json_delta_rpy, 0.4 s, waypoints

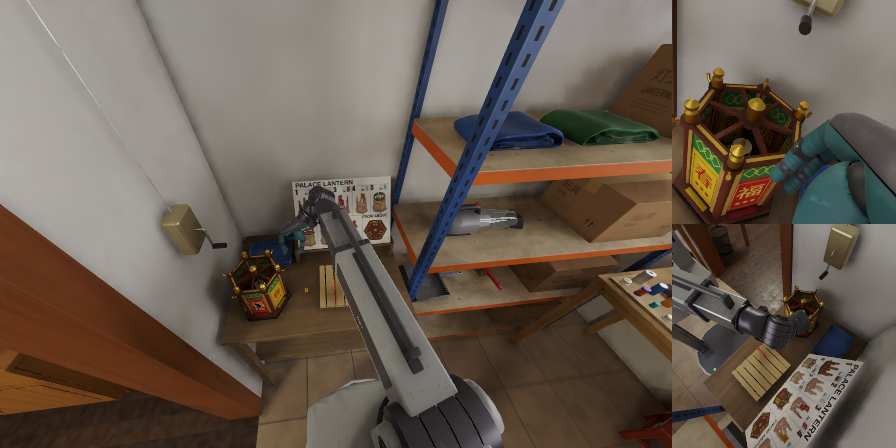R 565 287 243, -27 3 -96, 16 99 -1, 36, tips 15 20 122, 24 71 123, 6 70 123, -9 32 78, -18 32 70. Base. Camera 35 166 880, 71 -5 -70, -7 -100 0

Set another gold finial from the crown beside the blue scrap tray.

{"arm": {"position": {"x": 18.5, "y": 161.7, "z": 14.1}, "rotation": {"roll": -1.5, "pitch": -13.6, "yaw": 8.7}, "grip": 0.30, "thumb": {"thumb_x": 0.1, "thumb_y": 6.6, "thumb_z": -0.4}, "index": {"index_x": -0.5, "index_y": -1.7, "index_z": 0.1}, "middle": {"middle_x": 0.0, "middle_y": -1.1, "middle_z": -0.7}, "ring": {"ring_x": 0.0, "ring_y": 0.0, "ring_z": -1.0}, "little": {"little_x": 0.0, "little_y": 0.0, "little_z": 1.0}}, "base": {"forward": 0.0, "left": -0.1, "turn_left": 0.0}}
